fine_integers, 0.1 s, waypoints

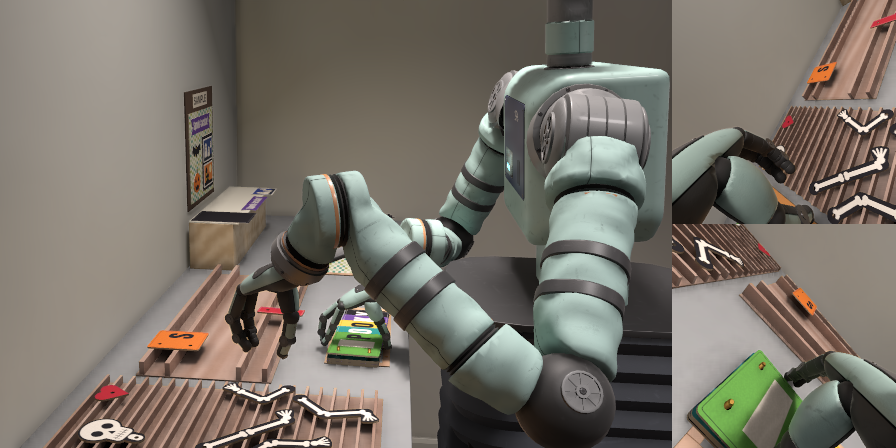R 317 -45 17, 2 -1 -100, 100 -4 2, 81, tips 13 -15 101, 18 90 104, 3 93 103. L 403 304 159, 0 0 -100, -91 42 0, 32, tips 13 -17 104, 20 -62 105, 6 -62 105. Base. Camera 260 1084 505, 8 -97 -25, -100 -9 2
31725,-4479,1678,22537,21628,153,8060,1283,-1465,10126,1752,8986,10386,338,9341,10324,40308,30378,15874,-16840,26488,-28,3229,1288,-1702,10435,1971,-6163,10518,552,-6219,10531,0,0,0

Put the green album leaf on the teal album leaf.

31719,-4447,2062,22591,21507,115,8060,1317,-1516,10103,1766,9323,10189,345,9363,10319,40298,30298,15857,-16656,26580,-125,3228,1292,-1710,10454,1967,-6161,10525,550,-6133,10509,36,81,7
